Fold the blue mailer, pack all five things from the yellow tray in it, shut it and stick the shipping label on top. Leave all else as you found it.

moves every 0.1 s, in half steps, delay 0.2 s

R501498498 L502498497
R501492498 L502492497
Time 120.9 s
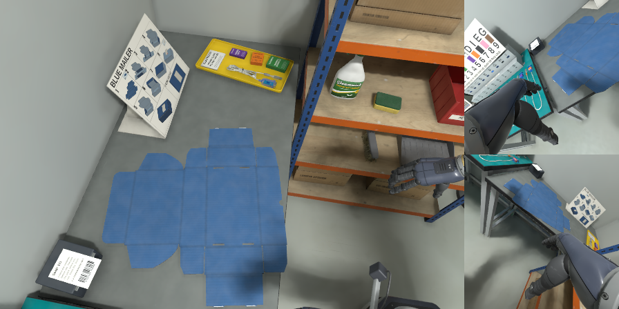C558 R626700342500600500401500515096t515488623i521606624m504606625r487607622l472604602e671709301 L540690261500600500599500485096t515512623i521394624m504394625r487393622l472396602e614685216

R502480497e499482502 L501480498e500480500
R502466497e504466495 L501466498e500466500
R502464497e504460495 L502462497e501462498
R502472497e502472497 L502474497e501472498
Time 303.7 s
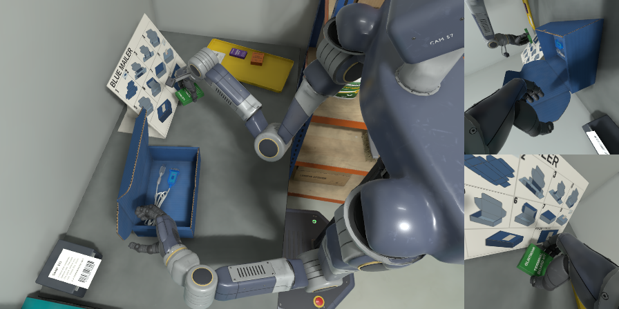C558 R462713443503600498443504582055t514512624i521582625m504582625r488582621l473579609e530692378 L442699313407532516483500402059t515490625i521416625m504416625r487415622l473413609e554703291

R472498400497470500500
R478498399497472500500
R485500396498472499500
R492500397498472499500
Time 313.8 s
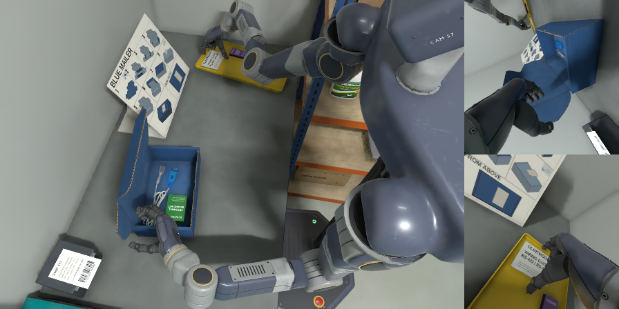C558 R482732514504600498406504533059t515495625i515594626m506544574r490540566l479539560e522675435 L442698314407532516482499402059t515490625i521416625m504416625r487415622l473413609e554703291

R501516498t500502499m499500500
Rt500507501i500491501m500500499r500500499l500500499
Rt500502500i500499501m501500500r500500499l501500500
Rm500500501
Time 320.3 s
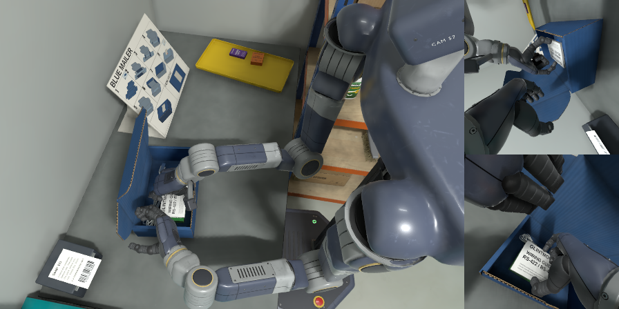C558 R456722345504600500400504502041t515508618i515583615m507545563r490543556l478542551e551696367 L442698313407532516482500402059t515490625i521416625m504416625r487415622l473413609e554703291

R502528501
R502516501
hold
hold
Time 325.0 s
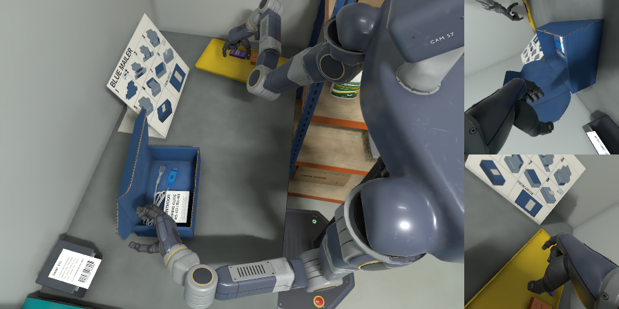C558 R507721502500600499401500516053t515500624i515593625m507544574r490540566l478539559e526684427 L442698314407532516482499402059t515490625i521416625m504416625r487415622l473413609e554703291

R589512551502504501500
R569508539
R532502517
hold
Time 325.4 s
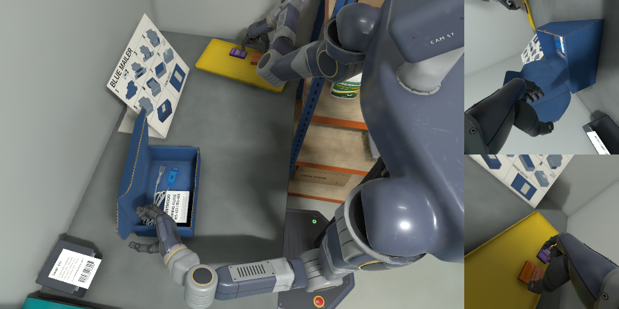C558 R523724512499600499402499517053t515500624i515593625m507544574r490540566l478539559e534680439 L442698314407532516482499402059t515490625i521416625m504416625r487415622l473413609e554703291

R500498497501500498500
hold
Rm500500501
Rt500497500i501504500m499500512r500499505l501499501
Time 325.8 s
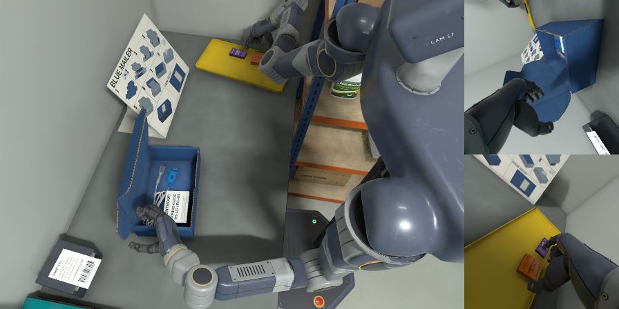C558 R527724515500600500402500518053t515500624i515593625m507544574r490540566l478539559e536679441 L441698313407532516482499402059t515490625i521416625m504416625r487415622l473413609e554703291

Rt500493500i503508500m498514535r499501525l502497513
Rt500490499i505510499m498537546r497527550l499509538
Rt500491499i505507499m499557535r498561547l493541546
Ri503504499m500541515r499559526l492565526
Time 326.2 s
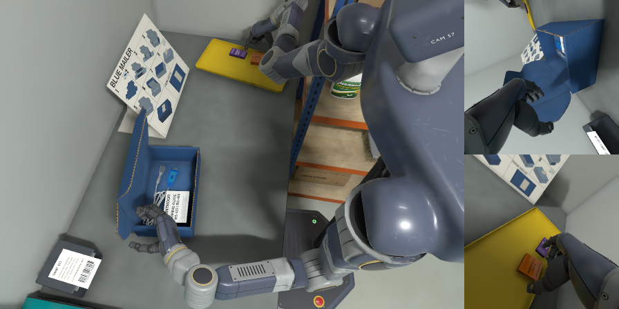C558 R527724515500600499402500518060t515497624i517598625m505545591r490538576l480537564e536679441 L442698314407532516482499402059t515490625i521416625m504416625r487415622l473413609e554703291

Rm500523501r500533504l493551504
Rm500511499r500514498l500521495
Rr500508499l500508496
R501500498t500508502i500492501m500490500r500494499l501493503
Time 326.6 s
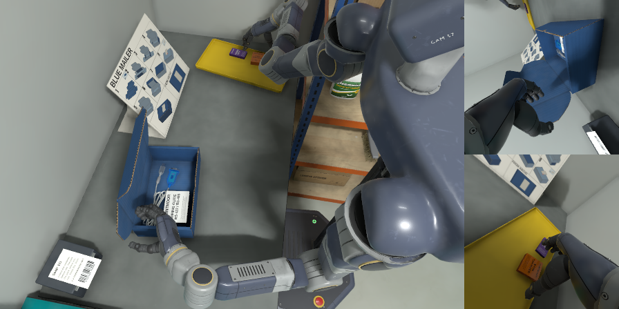C558 R527724515500600499402500518096t515488623i521605625m504599626r488599623l471596607e536679441 L442698314407532516482499402059t515490625i521416625m504416625r487415622l473413609e554703291

R501504498t500511502i500488501m500488500r500489500l500493503
R502510497t500515501m500488500r500489500l501492504
R502510497t500511500i500495498r500490500l501494502
R501510496500502500500t500508499i500495499m500495500r500496500
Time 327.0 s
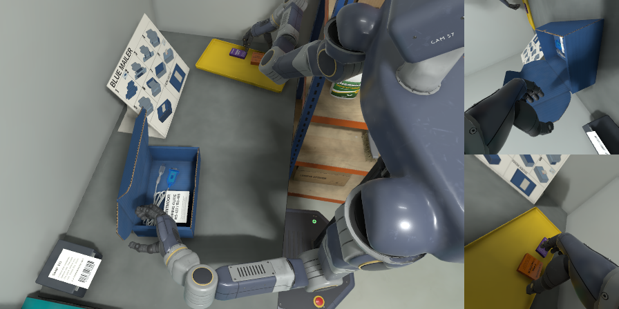C558 R527725515500600500402500518086t515495625i521595627m504596625r488597622l472595607e536679441 L442698314407532516482499402059t515490625i521416625m504416625r487415622l473413609e554703291

R501510496t500502500i500497500m500495500r500496500
R502510497t500502500m500499500r500498500
R502510497t500511500i500494500m500497500l499503499
R502510497t500502500i500499500m500499500
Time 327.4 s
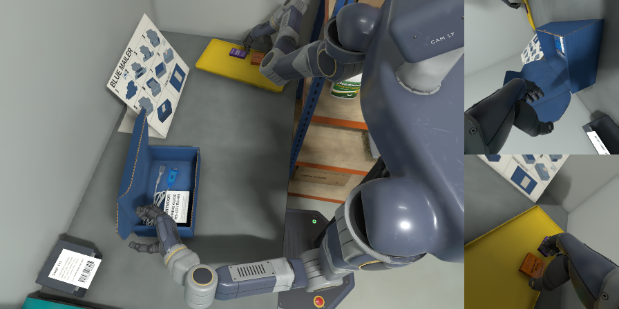C558 R527728514500600499402500519067t515506625i521588626m504588625r488589622l474586610e536680440 L442698314407532516482499402059t515490625i521416625m504416625r487415622l473413609e554703291

R501510498t500509500i500495500m500496500
R501512498t500495500i500502500m499500500l499504499
R501518498
R501522498m500501500l499504499
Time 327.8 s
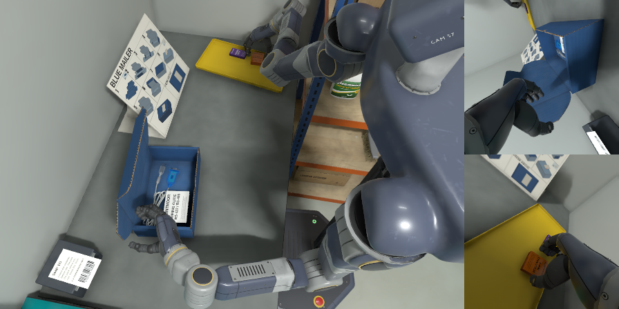C558 R527731514500600499402500519056t515514625i521584626m504585625r488587622l473585610e537681440 L442698314407532516482499402059t515490625i521416625m504416625r487415622l473413609e554703291

R501522496l500501500
R502516497
hold
R501500498
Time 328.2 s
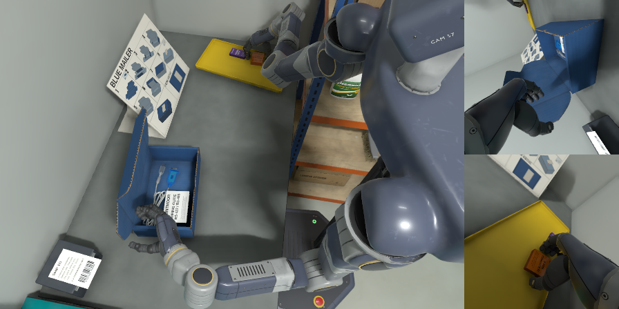C558 R527735514500600499402500519063t515508625i521586626m504586625r488587622l473589609e538682440 L442698314407532516482499402059t515490625i521416625m504416625r487415622l473413609e554703291

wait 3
Rt500503500i500497500m500496500r500496500l500497500
Rt500504500i500496500m500495500
Rm500495500r500495500l500496500
Rt500503500i500496500m500495500r500495500l500496500
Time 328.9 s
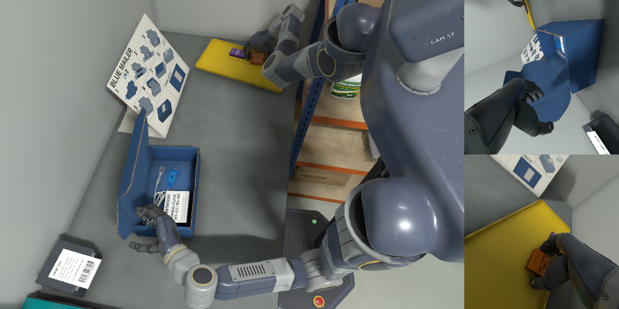C558 R527736514500600499402500519063t515508625i521586626m504586625r488587622l473589609e538682440 L442698314407532516482499402059t515490625i521416625m504416625r487415622l473413609e554703291

Rt500504500i500496500m500495500r500495500l500496500
Ri500496500m500495500r500495500l500497500
Rt500504500i500495500m500495500r500495500l500497500
Rt500499500i500495500m500499500r500495500l500497500
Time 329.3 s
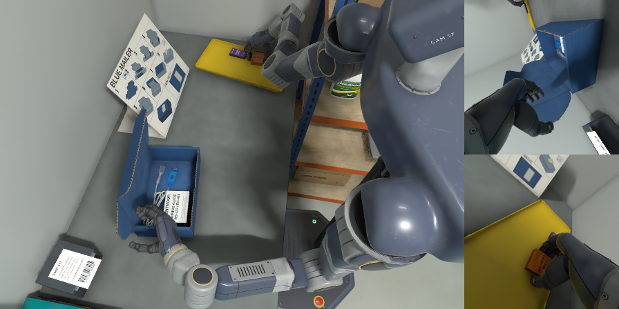C558 R527736514500600499402500519052t515513625i521580626m504578626r488580622l473582610e538682440 L442698314407532516482499402059t515490625i521416625m504416625r487415622l473413609e554703291

Ri500494500r500494500l500497500
Rt500503499i500498499m500498499r500495500l500494500
Rt500512499i500497499m500497499r500499500l500494500
Rt500519498i500495499m500496499r500499499
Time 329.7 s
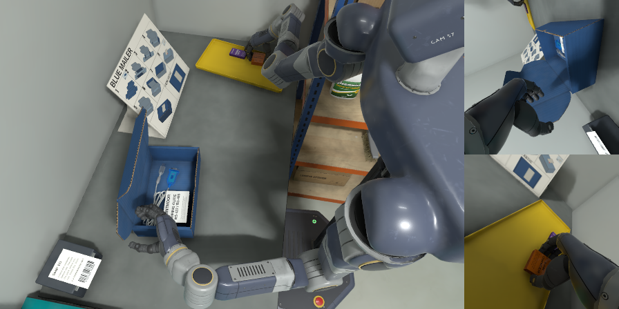C558 R527736514500600499402500519048t515512625i521575626m504576626r488574622l473578609e538682440 L442698314407532516482499402059t515490625i521416625m504416625r487415622l473413609e554703291

R501496498t500519497i500493499m500496499r500498499
R501486498i500491499m500494499l500498500
R500470497
R492444491e478492496
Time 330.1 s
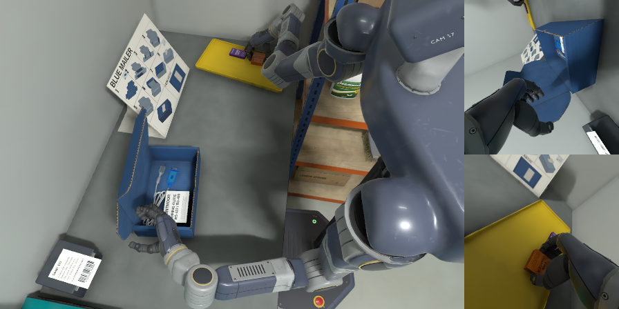C558 R527736514500600499402500519045t516515625i521576625m504575625r488574622l473572610e538682440 L442698314407532516482499402059t515490625i521416625m504416625r487415622l473413609e554703291

R476424482e467490491
R449438467
R426466452500498500500
R415482444
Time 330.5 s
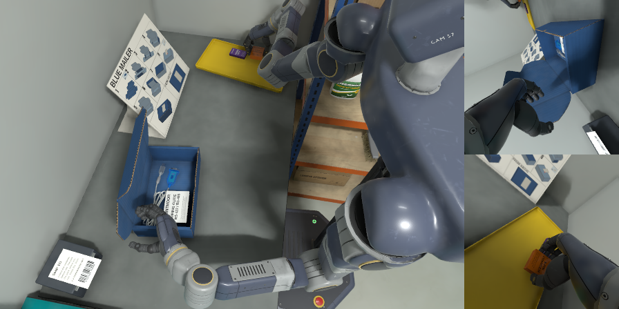C558 R524725512500600500402500519045t516515624i521575626m504575625r487574622l473571610e534681438 L442698314407532516482499402059t515490625i521416625m504416625r487415622l473413609e554703291

R416484442499498502500
R417484441499496502500
R418486439
R423486433500498500500e476508442
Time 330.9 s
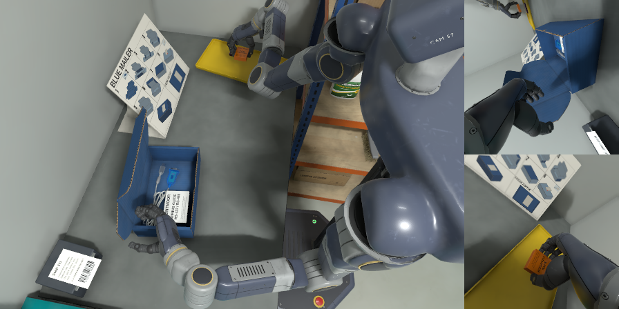C558 R509720503500600500402500518045t516515624i521575626m504575625r487574622l473571610e526684427 L442698313407532516483499402059t515490625i521416625m504416625r487415622l473413609e554703291

R429486427500498500500
R432486424500498500500
R433486423500496500500
R434488421
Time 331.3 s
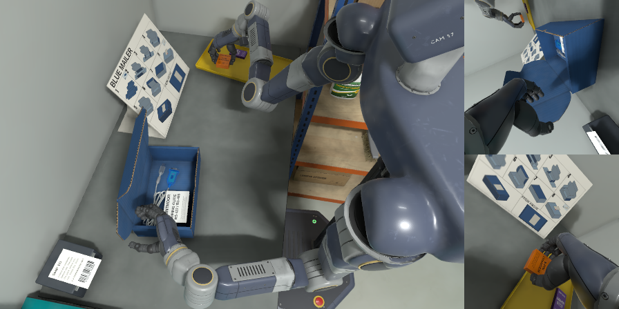C558 R489717487500600500401500516045t516515624i521575626m504575625r487574622l473571610e522686414 L442698314407532516483499402059t515490625i521416625m504416625r487415622l473413609e554703291

R435490419499498502500
R442492414499498502500t498517497
R449494412500496500500e509510444
R453494410
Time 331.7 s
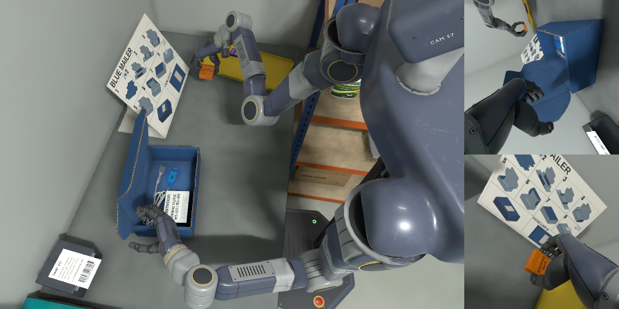C558 R474715470500600500401500514045t516515624i521575626m504575625r487574622l473571610e522689402 L442698313407532516483499402059t515490625i521416625m504416625r487415622l473413609e554703291

R454494408499498502500
R456494408499498502500
R462496404498496499500
R471498401500496500500e527508458
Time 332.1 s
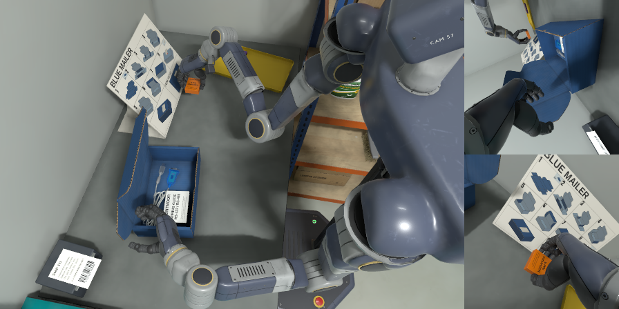C558 R464714453500600500401500512045t515515624i521575626m504575625r487574622l473571610e526692390 L442698313407532516483499402059t515490625i521416625m504416625r487415622l473413609e554703291

R478498399
R484498398500498500500t500517497
R485498396498496499500
R488498399
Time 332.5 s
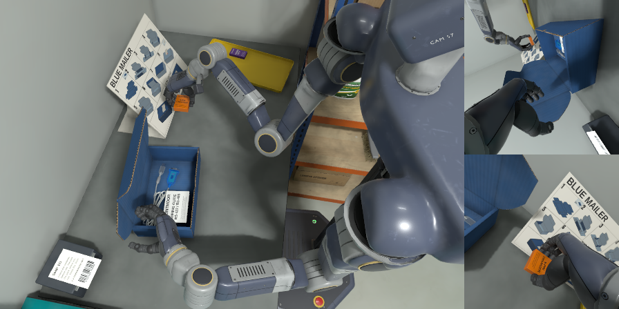C558 R456713431500600500400500510045t515515624i521575626m504575625r487574622l473571610e532694381 L442698313407532516482499402059t515490625i521416625m504416625r487415622l473413609e554703291

R491500398499496502500
R494500398
R498498396500498500500e527502478
R500498396500498500500e521500476
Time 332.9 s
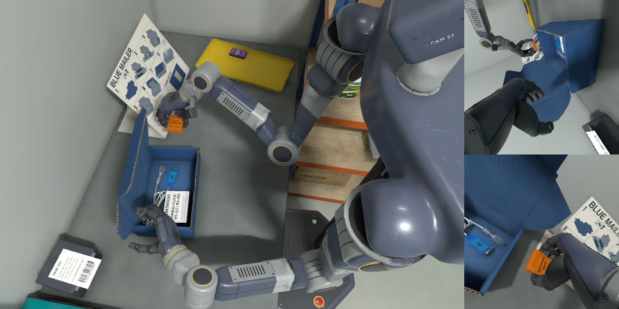C558 R453713409500600499400500508045t515515624i521575626m504575625r487574622l473571610e540696376 L442698313407532516482500402059t515490625i521416625m504416625r487415622l473413609e554703291

R500498396500496500500
R504500398
R506500398498498499500
R511498398498496499500
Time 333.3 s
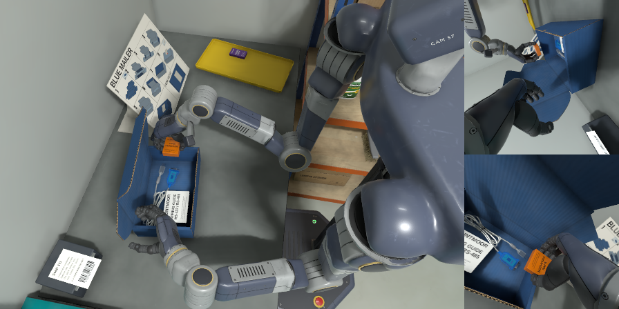C558 R452713383499600500400500505045t515515624i521575626m504575625r487574622l473571610e546697372 L442698313407532516482500402059t515490625i521416625m504416625r487415622l473413609e554703291

R515498399500496500500
R516500398t501517497m500494498
R516508402500498500500e512492477
R513540430e517500490
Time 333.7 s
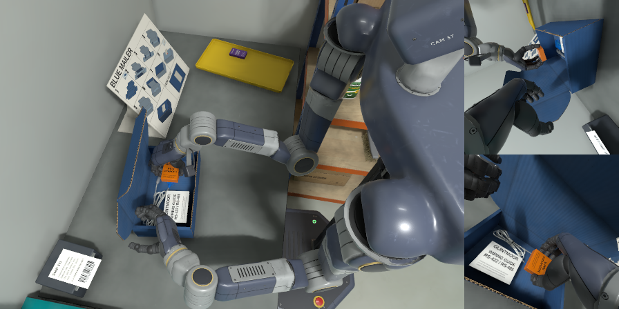C558 R453713363500600499400500503045t515515624i521575626m504575625r487574622l473571610e549697369 L442698313407532516482500402059t515490625i521416625m504416625r487415622l473413609e554703291

R508568459e520508510
R504564485e515510516
R501542498499498502500e510506513
R503530502
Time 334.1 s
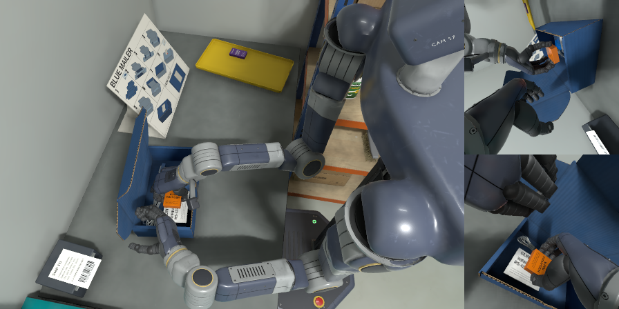C558 R456722344500600500400500502045t516515624i521575626m504574625r487574622l473571610e552697367 L442699313407532516482500402059t515490625i521416625m504416625r487415622l473413609e554703291

R503526502
R503516502
R502504501
hold
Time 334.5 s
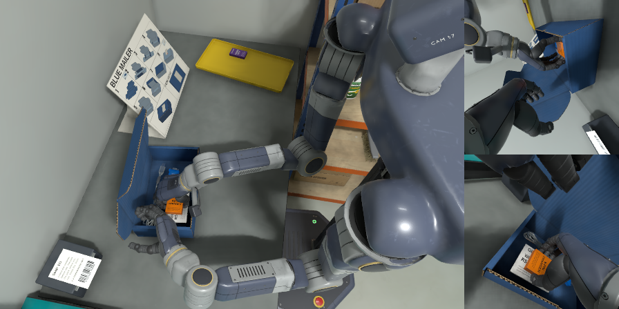C558 R456730344500600500400500501045t516515624i521575626m504574625r487574622l473571610e554698369 L442698313407532516482500402059t515490625i521416625m504416625r487415622l473413609e554703291

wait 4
R502500504
hold
hold
R502498501
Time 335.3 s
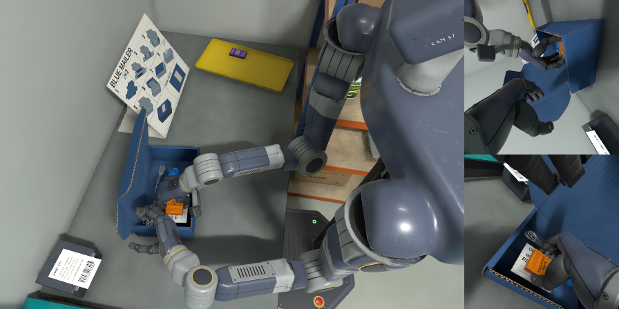C558 R456731344500600499400500502045t516515624i521575626m504574625r487574622l473571610e554698370 L442698313407532516482500402059t515490625i521416625m504416625r487415622l473413609e554703291

hold
Rt500508499i500495499m500497499r500499500
R502496501t499500500i500499500m500499500r500499500
Rt500499500i500502500m500502500r500502500l500502500
R502496501t500498500i500503500m500503500r500503500l500503500
R502474504t500497500i500504500m500504500r500505500l500505500
R502432511t500493500i500509500m500508500r500510500l500512500
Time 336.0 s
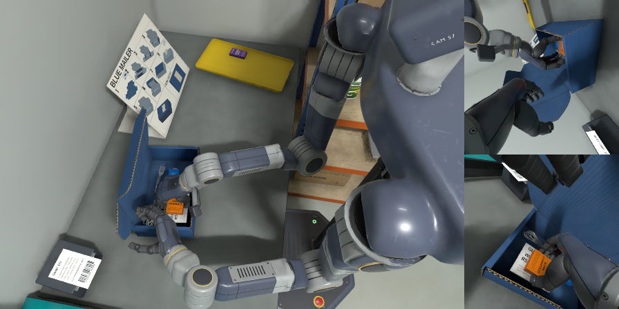C558 R456730344500600499400500502048t515513624i521576626m504575625r487574622l473571610e554698370 L442698313407532516482500402059t515490625i521416625m504416625r487415622l473413609e554703291

R498414529500502500500t500487500i500516500m500516500r500516500l500521497
R497428555t500487500i500516500m500516500r500517500l500519496
R491454578500504500500t500492500m500511500
R488480596l500504499
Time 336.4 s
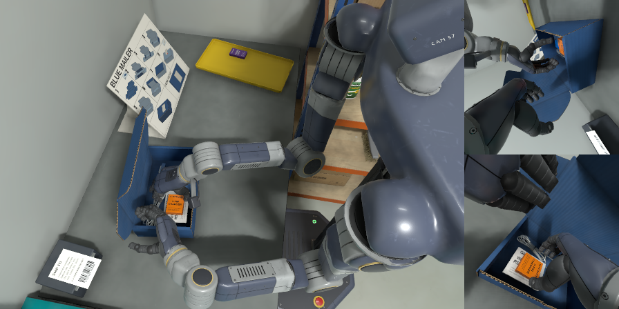C558 R456721346499600499400499502060t515508624i521583626m504582625r487583622l472582610e552697368 L442698313407532516482500402059t515490625i521416625m504416625r487415622l473413609e554703291

R487494605501506498500e484500511
R487498605500506500500e481500508
R492498604500506500500e482500511
R500500604500506500500
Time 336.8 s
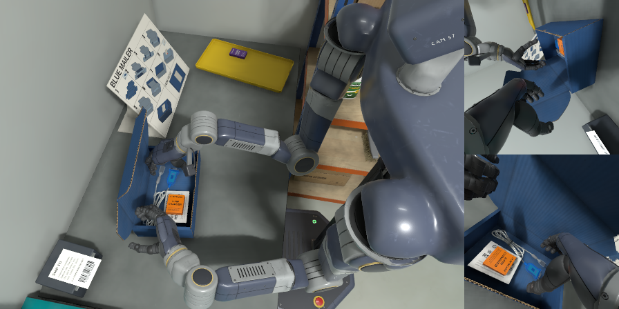C558 R453713367500600500400500505084t515497624i521597626m504596625r487597622l472597606e548697369 L442698313407532516482500402059t515490625i521416625m504416625r487415622l473413609e554703291

R502498604500506500500
R504498605500506500500
R504500605500506500500
R505500604502504501500
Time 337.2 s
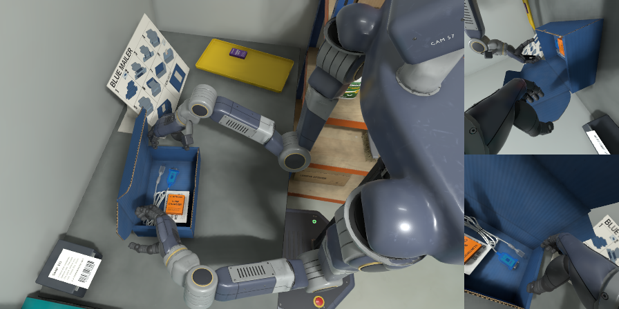C558 R452712389500600499400500510084t515497624i521597626m504596625r487597622l472597606e544697373 L442698313407532516482500402059t515490625i521416625m504416625r487415622l473413609e554703291

R509500602502506501500e469492515
R514502602500506500500e465490517
R515502604500506500500e462490521
R515502604502506501500
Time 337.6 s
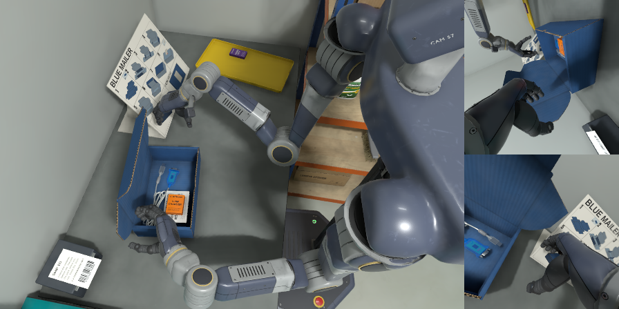C558 R452713410500600499401500513084t515497624i521597626m504596625r487597622l472597606e538696377 L442698313407532516482500402059t515490625i521416625m504416625r487415622l473413609e554703291

R519504602500506500500
R525506601500506500500
R529506599
R533506599502504501500
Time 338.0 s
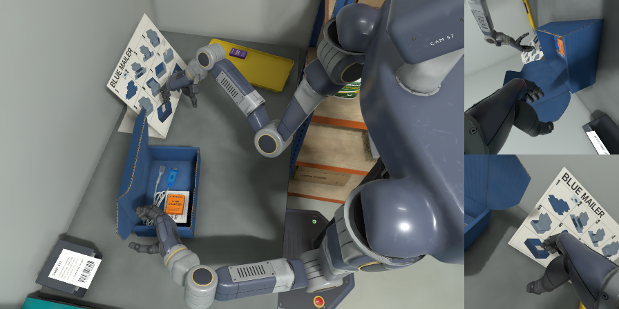C558 R455713432500600499402500517084t515497624i521597626m504596625r487597622l472597606e530693383 L442698313407532516482500402059t515490625i521416625m504416625r487415622l473413609e554703291

R534506598502506501500e471482543
R538508596500506500500e471480546
R541508595500506500500e476482552
R545508593502506501500e483484557
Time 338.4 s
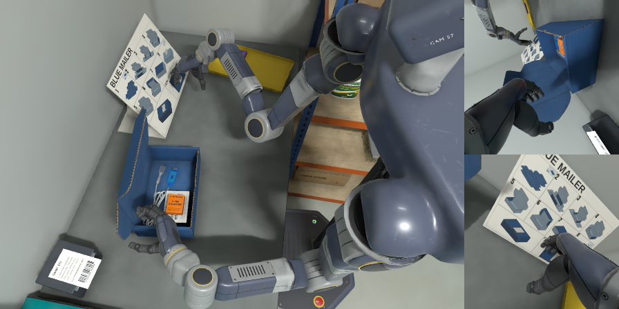C558 R463715457500600499402500521084t515497624i521597626m504596625r487597622l472597606e523690392 L442698313407532516482499402059t515490625i521416625m504416625r487415622l473413609e554703291

R547508590502506501500
R551508588
R553508589501504498500
R554510588501506498500
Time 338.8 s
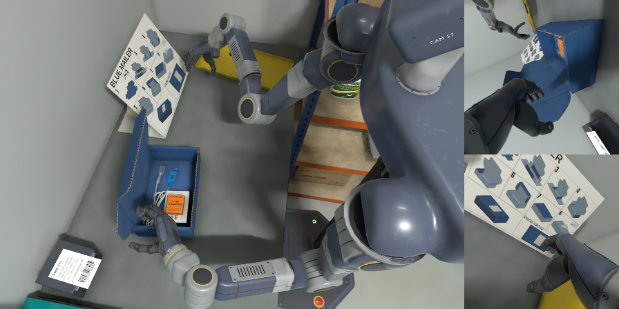C558 R472718478499600499403500526084t515497624i521597626m504596625r487597622l472597606e519686405 L442698313407532516482499402059t515490625i521416625m504416625r487415622l473413609e554703291

R558510583502506501500
R564510578502504501500
R568510576502504501500e513478562
R570512577502506501500
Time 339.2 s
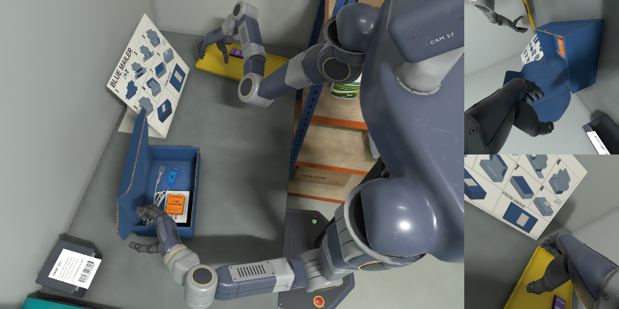C558 R482720495500600499404500528084t515497624i521597626m504596625r487597622l472597606e520682420 L442698314407532516482499402059t515490625i521416625m504416625r487415622l473413609e554703291

R570512577
R571510575501504498500
R555506556501504498500
R526502525
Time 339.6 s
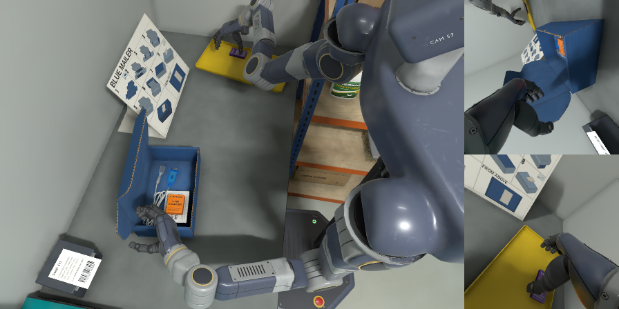C558 R499723515499600499405499532084t515497624i521597626m504596625r487597622l472597606e525677435 L442698314407532516482499402059t515490625i521416625m504416625r487415622l473413609e554703291

hold
hold
hold
hold
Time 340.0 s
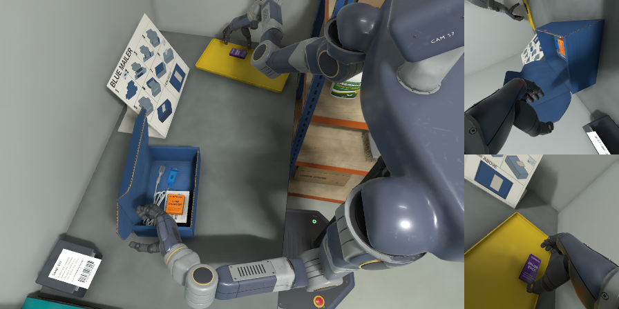C558 R506725523500600499406500533084t515497624i521597626m504596625r487597622l472597606e529674442 L442698314407532516482499402059t515490625i521416625m504416625r487415622l473413609e554703291

hold
R502498497
hold
hold
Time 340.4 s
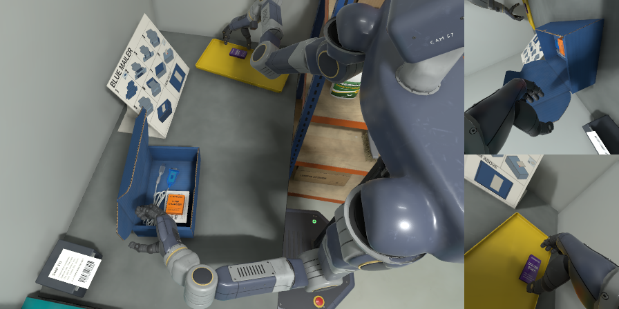C558 R506725523500600500406500534084t515497624i521597626m504596625r487597622l472597606e529674442 L442698314407532516482499402059t515490625i521416625m504416625r487415622l473413609e554703291

hold
R502524494
R504546491
R505544494
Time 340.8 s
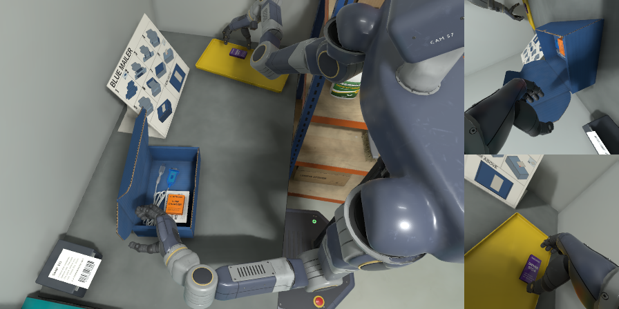C558 R506725523500600500406500534084t515497624i521597626m504596625r487597622l472597606e529674441 L442698314407532516482499402059t515490625i521416625m504416625r487415622l473413609e554703291

R502530497
R501526496
R502522497
R501512498
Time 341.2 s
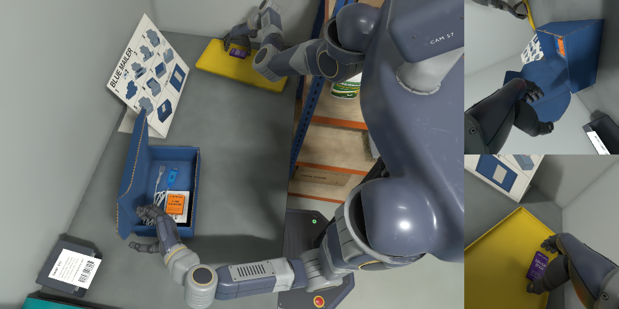C558 R506733522500600499406500534084t515497624i521597626m504596625r487597622l472597606e531677441 L442698314407532516482499402059t515490625i521416625m504416625r487415622l473413609e554703291

hold
hold
Rt500504500i500497500m500496500r500497500l500497501
Rt500505500i500496500m500495500r500496500l500496502
Rt500505500m500495500r500496500l500498501
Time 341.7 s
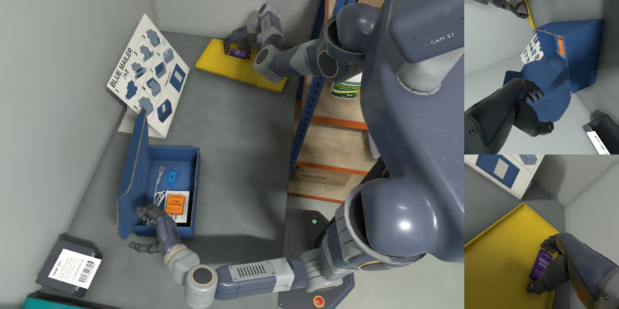C558 R506737522500600500406500534084t515497624i521596626m504596625r487597622l472597606e532677441 L442698314407532516482499402059t515490625i521416625m504416625r487415622l473413609e554703291

Rt499505500i500497500m500495500r500496500l500494502
Rt499505500i500497500m500495500r500496500l500496501
Rt500505500i500496500m500495500r500496500l500496501
Rt500504500i500497500m500495500r500496500l500494500
